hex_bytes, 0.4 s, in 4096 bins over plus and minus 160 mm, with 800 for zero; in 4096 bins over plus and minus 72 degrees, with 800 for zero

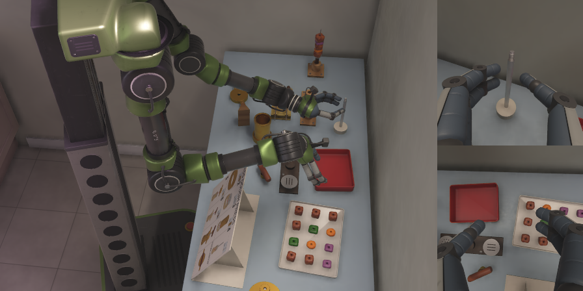R 259 1465 1134, 50 87 1, 1 0 -100, 74, tips 0 -46 145, 12 45 147, -12 45 146. L 367 1519 1452, 95 22 21, 21 0 -98, 28, tips 0 23 146, 12 -22 146, -12 -22 146. Base. Camera 2409, -3 76 64, 100 3 0

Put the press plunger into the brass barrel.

80080180080080080068F8008008008008008008008008008137F8879800800800C82800800800800800800800800800800800800
